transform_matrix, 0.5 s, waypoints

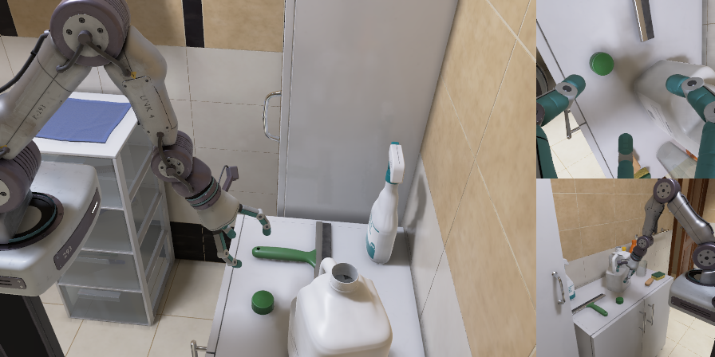R 433 75 190, 48 9 -87, 66 -69 29, 76, tips 0 -45 124, 39 22 123, -39 22 123. Camera 532 -557 835, -7 79 -61, 99 10 2
matrix: 0.581 0.660 0.477 0.433 0.714 -0.694 0.093 0.075 0.392 0.286 -0.874 0.190; gripper: 0.076; thumb: 0.000 -0.045 0.124; index: 0.039 0.022 0.123; middle: -0.039 0.022 0.123

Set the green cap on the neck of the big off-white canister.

matrix: 0.632 0.588 0.505 0.459 0.637 -0.765 0.093 0.075 0.441 0.263 -0.858 0.083; index: 0.038 0.022 0.123; middle: -0.038 0.022 0.123
